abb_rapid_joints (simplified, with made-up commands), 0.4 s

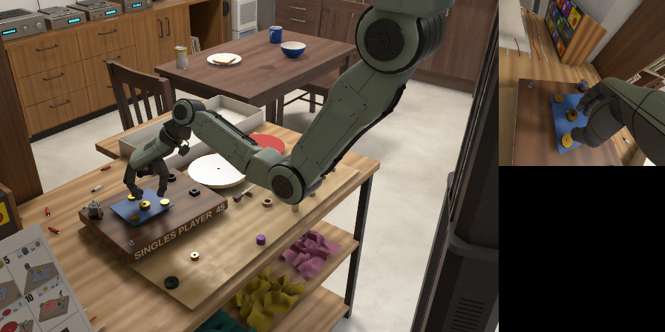R joints 21 22 85 25 -79 -42, 680 -122 120, 0 0 -100, 93 38 0, 38, tips 19 28 149, 31 84 150, 8 84 150, -13 50 73. Torso joints 734. Base. Camera 56 831 869, 28 -81 -52, -94 -33 0
MoveAbsJ [20.8,22.2,84.7,24.8,-78.9,-41.8], v10, fine, tool0;
g_MoveTo 37.5;
Set_thumb [19.2,27.7,148.8];
Set_index [30.5,84.3,150.0];
Set_middle [7.5,84.4,149.9];
Set_ring [-13.5,49.6,72.8];
Set_torso [734.0];
Set_base [0.0,0.0,0.0];

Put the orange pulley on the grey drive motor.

MoveAbsJ [29.8,18.3,91.0,23.8,-80.8,-39.6], v300, fine, tool0;
g_MoveTo 37.7;
Set_thumb [19.2,27.8,149.1];
Set_index [31.0,84.3,150.0];
Set_middle [8.3,85.1,149.8];
Set_ring [-13.5,48.6,78.8];
